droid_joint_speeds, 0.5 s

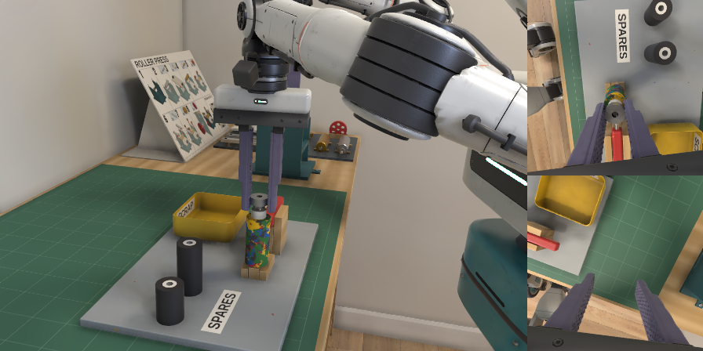R joints -12 119 31 98 -59 100 -157, 378 -410 205, 0 0 -100, 0 -100 0, 60. L joints 111 -12 -90 60 -70 96 -26, 437 -120 131, 0 0 -100, 99 -14 0, 26. Torso joints 221. Camera 450 551 393, -3 -95 -31, -100 1 4

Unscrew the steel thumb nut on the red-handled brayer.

[0.00, 0.00, 0.00, 0.00, 0.00, 0.00, 0.00, 0.53, 0.10, 0.00, -0.15, 0.01, 0.16, -0.10, 1.98, 0.87, 0.000]
